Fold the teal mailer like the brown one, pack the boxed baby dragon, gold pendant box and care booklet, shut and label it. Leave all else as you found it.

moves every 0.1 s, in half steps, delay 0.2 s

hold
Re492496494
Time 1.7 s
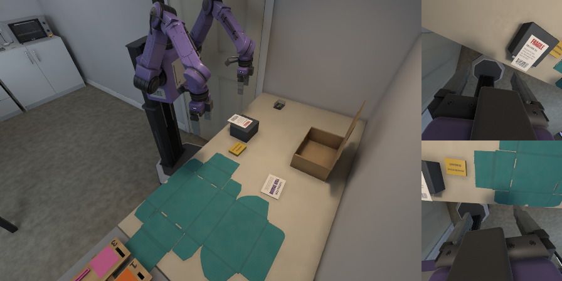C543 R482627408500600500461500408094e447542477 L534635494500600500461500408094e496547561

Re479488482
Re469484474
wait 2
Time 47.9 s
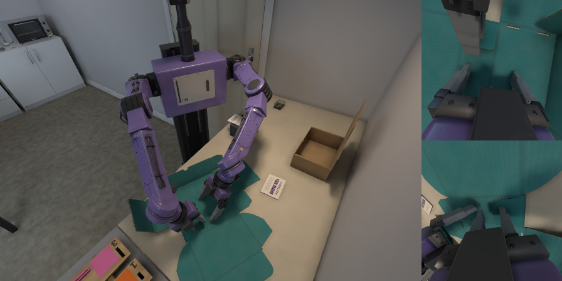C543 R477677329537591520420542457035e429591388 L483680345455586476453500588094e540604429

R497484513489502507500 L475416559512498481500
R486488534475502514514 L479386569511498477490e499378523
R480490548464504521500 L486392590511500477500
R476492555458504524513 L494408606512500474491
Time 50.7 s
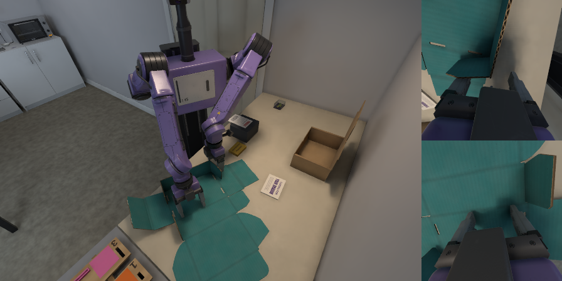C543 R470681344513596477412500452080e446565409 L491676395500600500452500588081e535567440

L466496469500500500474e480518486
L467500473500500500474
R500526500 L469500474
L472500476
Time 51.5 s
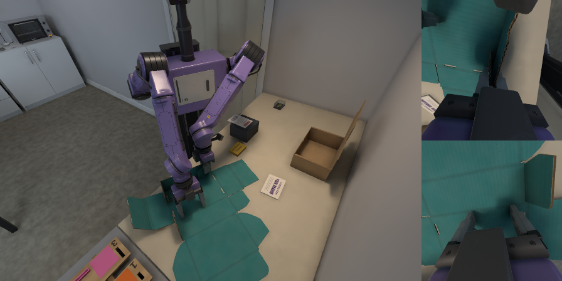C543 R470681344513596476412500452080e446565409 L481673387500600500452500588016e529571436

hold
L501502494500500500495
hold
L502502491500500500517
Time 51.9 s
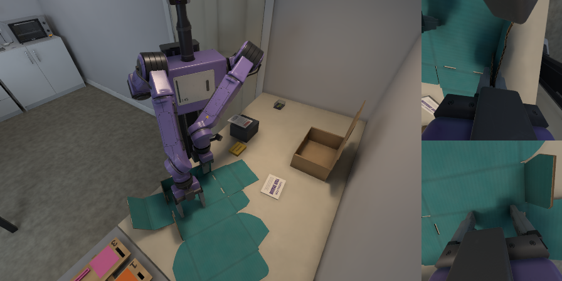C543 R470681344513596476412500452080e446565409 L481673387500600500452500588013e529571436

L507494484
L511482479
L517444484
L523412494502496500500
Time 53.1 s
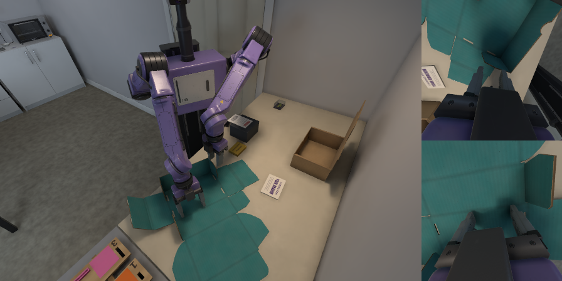C543 R470681344513596476412500452080e446565409 L496658387498600500426499567041e538560445

L556506501502450501500
L556510501502450501500
L554516502500448502500
L552520502500448502505
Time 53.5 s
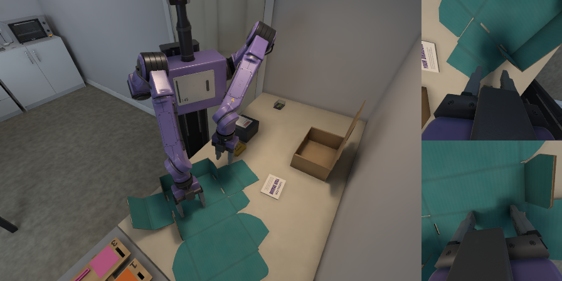C543 R470681344513596476412500452080e446565409 L505659388497600500410497543044e541558448

L550524503500450502500
L546530503503450503503
L544536504503450503500
L542542502503450503503
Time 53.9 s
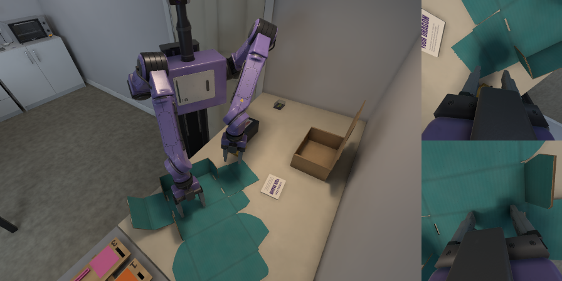C543 R470681344513596476412500452080e446565409 L513662389496600499401496515052e542556450

L542544504502450501500
L540546505500450502500
L540546505500450502500
L540546503500450502505
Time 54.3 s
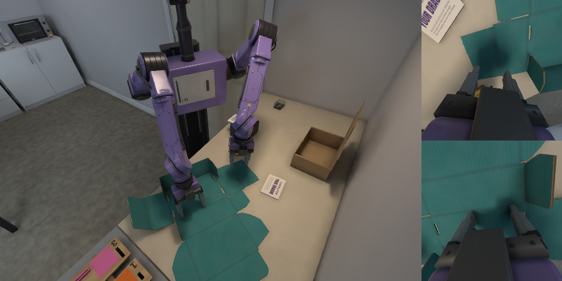C543 R470681344513596476412500452080e446565409 L520669391494600498401494487055e543557449

L540548503502450501500
L538544503502452501500
L527532502500464502500
hold
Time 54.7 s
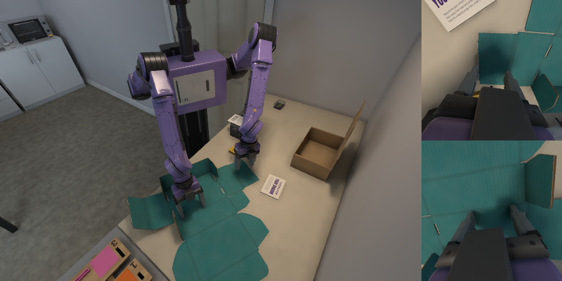C543 R470681344513596476412500452080e446565409 L526676392494600497409493460060e542559447

L505508497
hold
L501504496
hold
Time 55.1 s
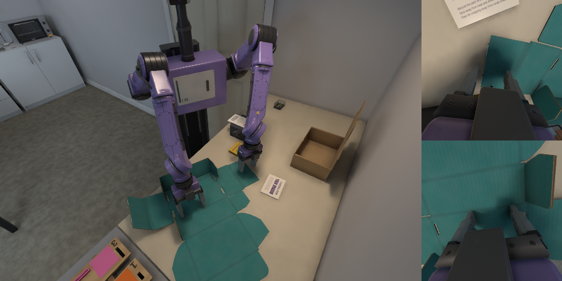C543 R470681344513596476412500452080e446565409 L528678392494600496413492452060e542559447

R500528498 L498512492502502500500e504510493
R501528496 L496526484502506500500e502522483
R503530493 L489532478501508498500e496528476
L479526474e489524478
L476514477502504500500e486514485
L482508484e490508492
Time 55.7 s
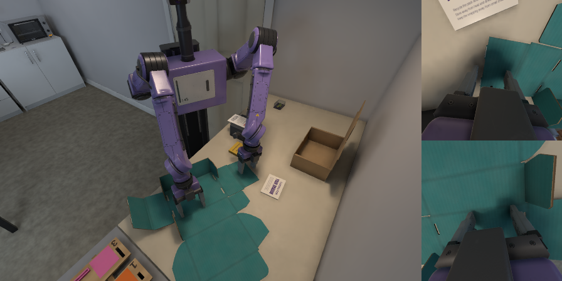C543 R470681344512596477412500452080e446565409 L528680391494600497412493454060e542562445

L489498486
L489482486
L482462484
L475446481
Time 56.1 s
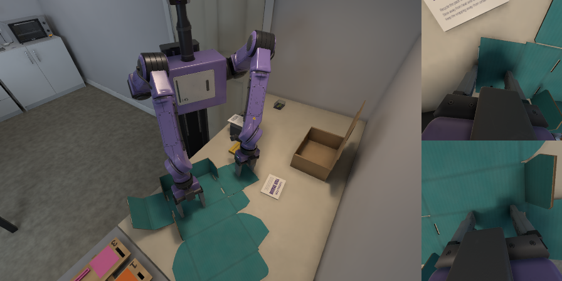C543 R470681344512597477412500452080e446565409 L525681390495600498411495455063e540563443

R499506494 L503514495502500500500
hold
hold
R501506496
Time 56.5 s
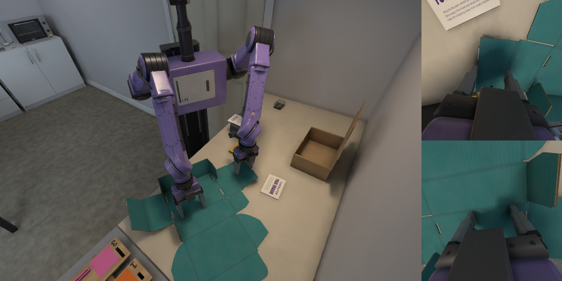C543 R469680344512597477412500452080e446565409 L524677389495600498411495455060e539562444

hold
hold
R501512498 L505496503
R501518498 L511492504
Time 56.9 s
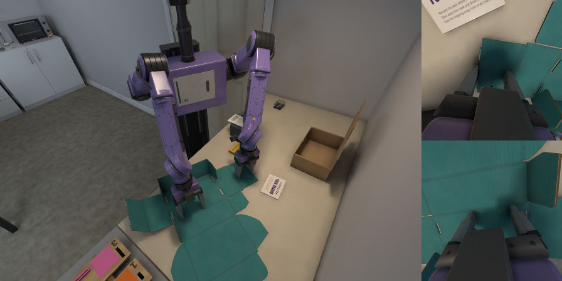C543 R469680343512597477412500452080e446565409 L525681389495600499411495455060e540563443

R501524498 L514488507497500503500
R501530498 L515488505495500503500
R501532498
hold
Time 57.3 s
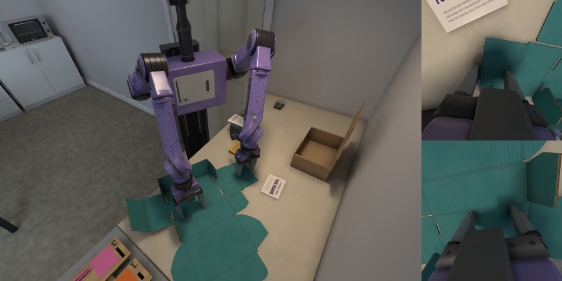C543 R469681343512596477412500452080e446565408 L526679390495600498411494455060e542561445

hold
hold
hold
hold
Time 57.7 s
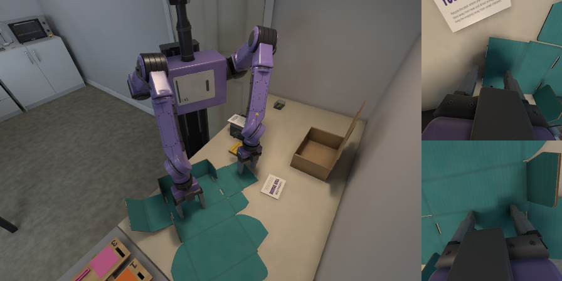C543 R469681343512596477412500452080e445565408 L527678390494600496411493455060e542561446

L502504491
L504506489
L504506489
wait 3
L496518491
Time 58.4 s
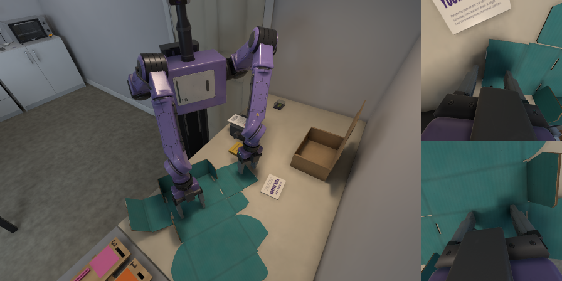C543 R469681343512596477412500452080e445565408 L528678390494600496411493455060e543561446

L491530488
L482530484
L477518481
L479508482
L487506487
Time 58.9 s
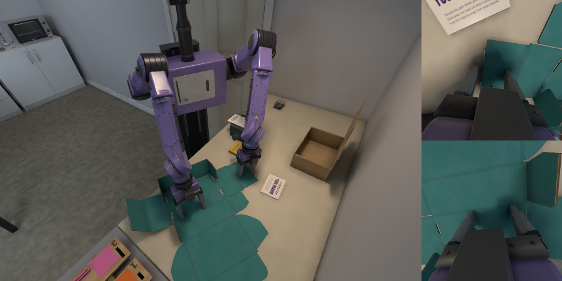C543 R469681343512596477412500452080e445565408 L526681389494600496411493455061e541563443

L491490488
L489472486
L482452484
L470440478
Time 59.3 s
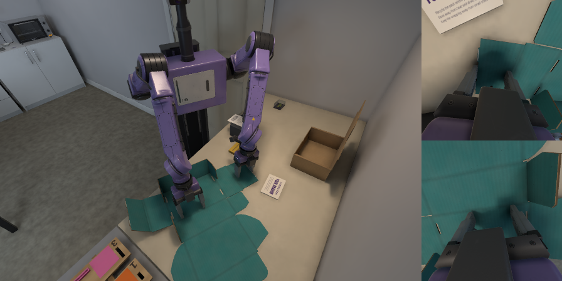C543 R469681343512596477412500452080e445565408 L524681388495600497411494455062e539563443

L456436471
L442438464499500502507
L428446455e476490504
L423456454
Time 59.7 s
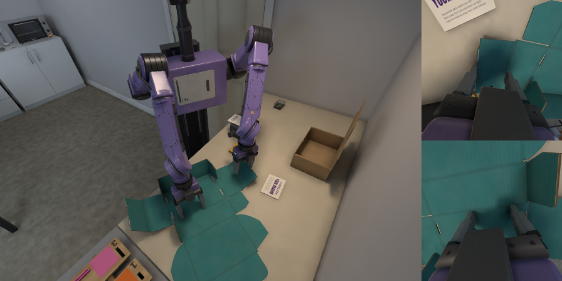C543 R469681343512596477412500452080e445565408 L521671386495600497411495455063e536558446

L465470475
L519484502
L559514523500500502510
L575544530
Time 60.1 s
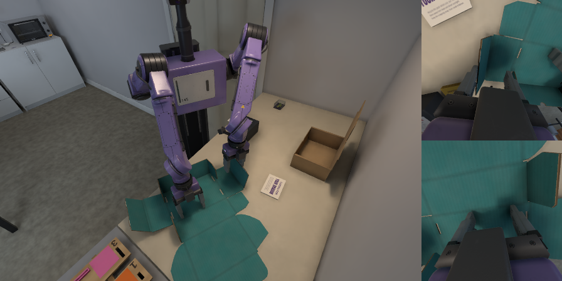C543 R469681343512596477412500452080e446565408 L511663381494600496411493455060e534558446

L570574527502502500489
L554586520
L515564501502500500500
L475528481502500500486
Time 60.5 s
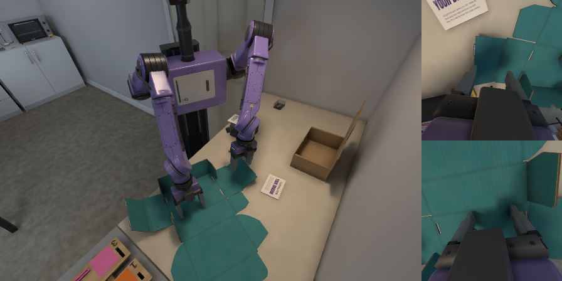C543 R469681343512596477412500452080e445565408 L523669387494600496411492456059e541559447

L445484468503500493500
R501506494 L501502496500500500500
hold
R501506494
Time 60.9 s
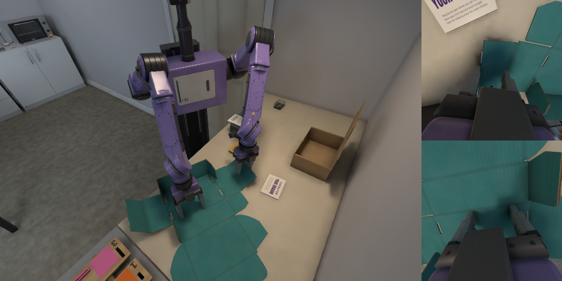C543 R469680344512597477412500452080e445565408 L521673386496600497411495455047e536560445

hold
hold
hold
hold
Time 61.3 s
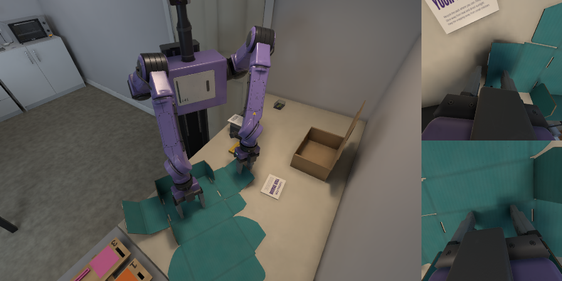C543 R469680343512597478412500452080e445565409 L524675387494600497411493455045e540560446

R501510498 L488508495500500502514
R501516498 L479516489500498502500
R501522498 L472516486
R501526496 L472510484500498500497
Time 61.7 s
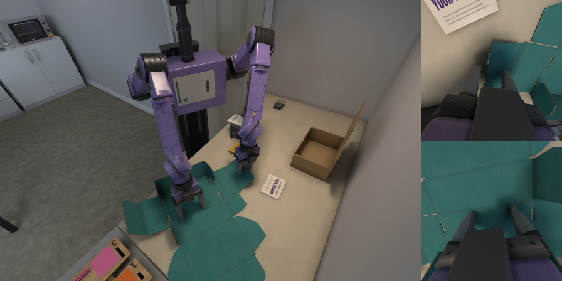C543 R469680343512597477412500452080e445565408 L523675387494600497411493455059e539561445

R501528496 L474494484
L475482483500500500493
R499528496 L471472480
L463472476502500501494
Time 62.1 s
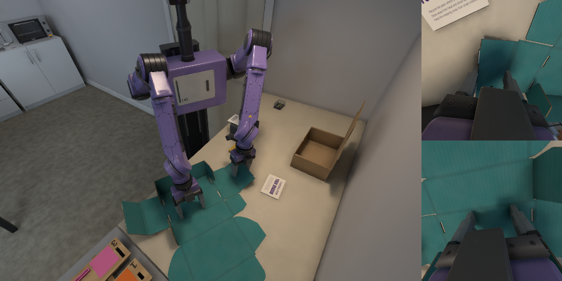C543 R469680343512596477412500452080e445565408 L520676385494600497411493455053e536561444

L459472475505500495500
L461474474507500488479
L463480476510502483500
L466492477512502481484e453520482
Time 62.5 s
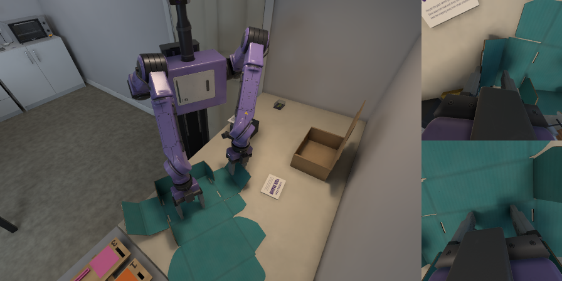C543 R469681343512596477412500452080e445565408 L514670383496600498411495454033e532560444

L475500481511500479500e462524480
L487504487511500479500e471524482
hold
L498506492504500491500
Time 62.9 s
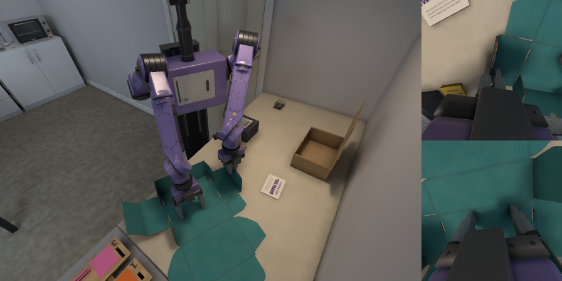C543 R469681343512596477412500452080e445565408 L509668380507600504411508455011e525563441

hold
L501504494501500498489
hold
hold
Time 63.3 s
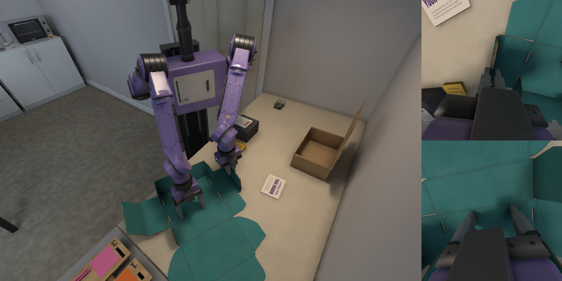C543 R469681343512596477412500452080e445565408 L509668380512599506412513455011e523564440

hold
L498500492
L496480493e515494505
L491456490502500500500e516488508
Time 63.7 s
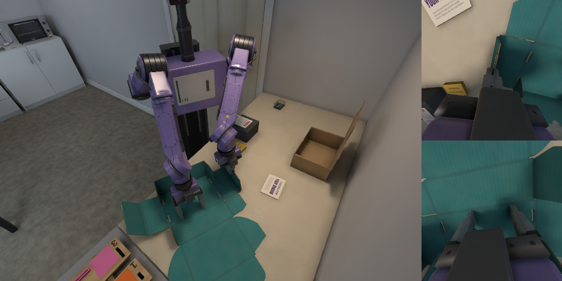C543 R469681343512596477412500452080e445565408 L509668380513599506412514455002e523565440

L478432485503500497500e513486511
L466420477e508490506
L457428473503502497500e500498500
L456444471502502500528e499504496
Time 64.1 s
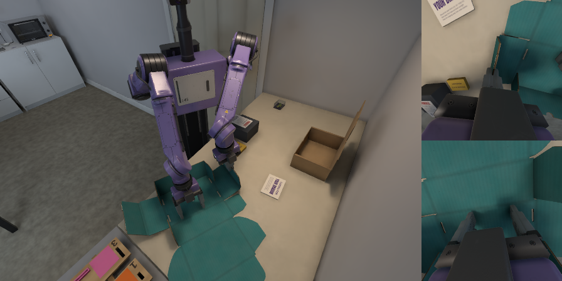C543 R469681343512596477412500452080e445565408 L507659379515599507412516455002e524563442

L468466479e499506494
Le501504498
hold
L503502485500500502507
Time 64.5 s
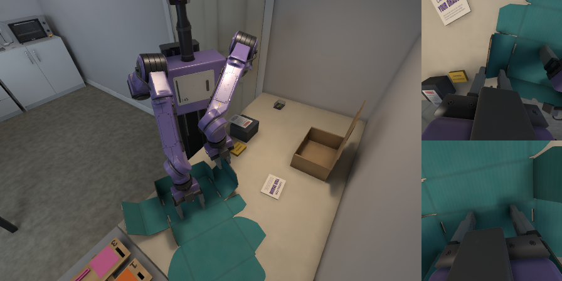C543 R469681343512596477412500452080e445565408 L501651376515599508412517455030e524563441

L524500453497500507500
L547502419495500512508
L564522396492500516500
L565552394490500519508
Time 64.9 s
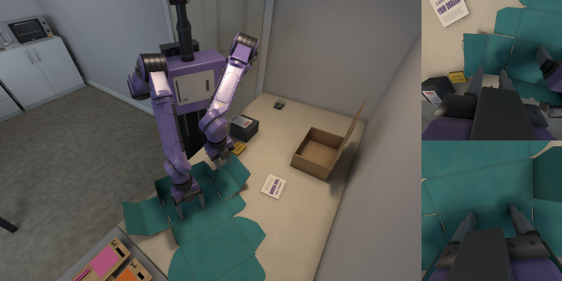C543 R469681343513596477412500452080e445565408 L503650371512599507412514455045e526566439

L554588409490500519500
L542614426490500519507
L531632439490500519500
L525632449490500517500
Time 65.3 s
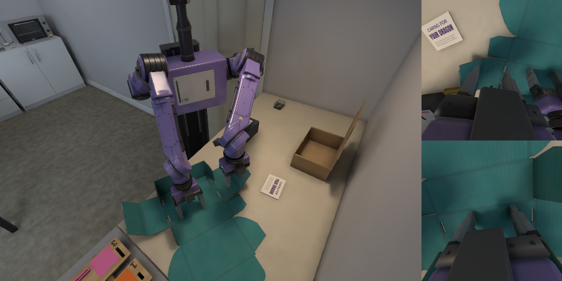C543 R469681343512596477412500452080e445565408 L513661357502600502411502455060e531580432

L518600463493500512500
hold
L503524487497500503500
hold
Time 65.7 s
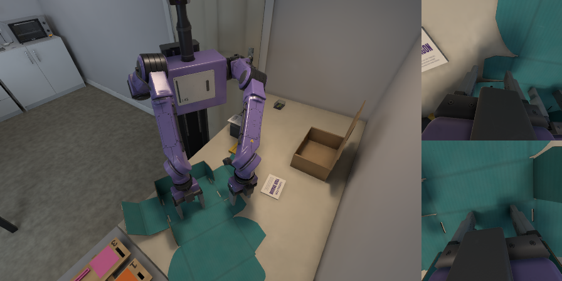C543 R469681343512597477412500452080e445565408 L516677351494600498411493455060e533594429

hold
hold
L497518495
L492530492
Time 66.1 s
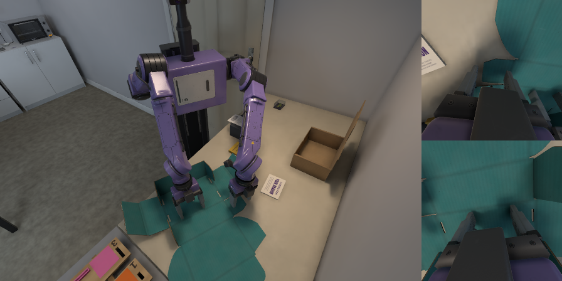C543 R469681343512596477412500452080e445565408 L516678350493600496411492455060e533594429

L483530488502498500500
L477520483
L480510484
L485504489
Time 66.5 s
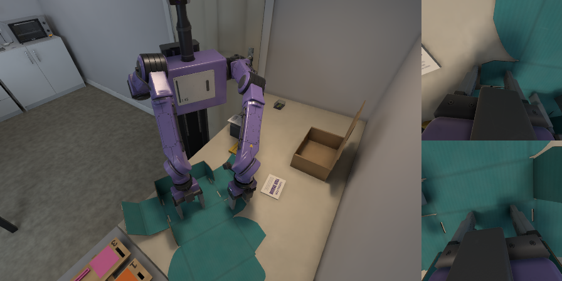C543 R469681343512596477412500452080e445565408 L514681349494600497411493454060e531598428

L488490491
L485476489
L480460486
L474454484
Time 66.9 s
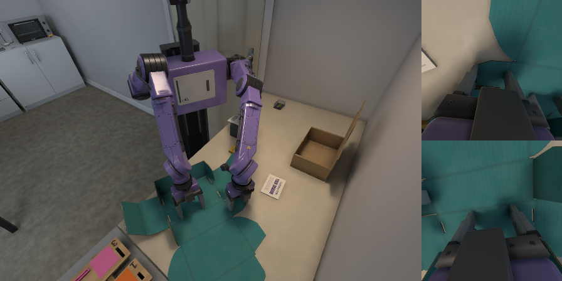C543 R469681343512596477412500452080e445565408 L513680349495600497411494454063e530599428

R501528496 L464452478
R501528496 L457456475
L448464469
L441474467497500507489
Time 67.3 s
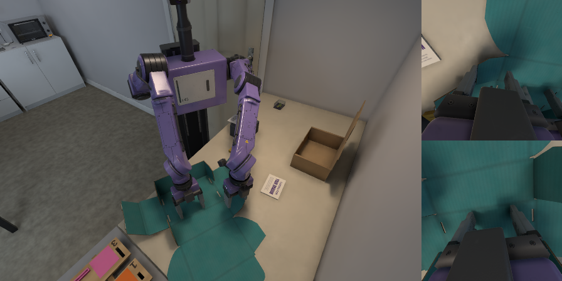C543 R469681343512596477412500452080e445565408 L510671347495600497411495454063e527597428

L434484462492500516500
L427498460487502530486
L427522460483502539500
L431544461482502543491
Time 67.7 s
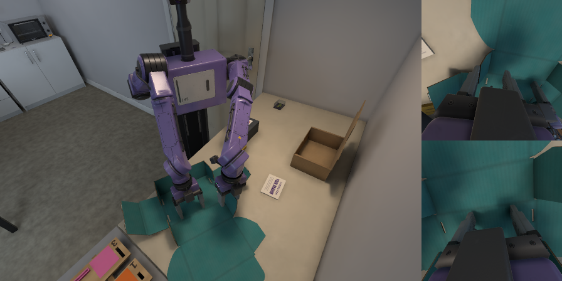C543 R469681343512596476412500453080e445566408 L502664343491599494412489454044e520602427

R501528496 L443566466482500543500
L457578473483500539500
L472564476486500528500
L481552482492500516500
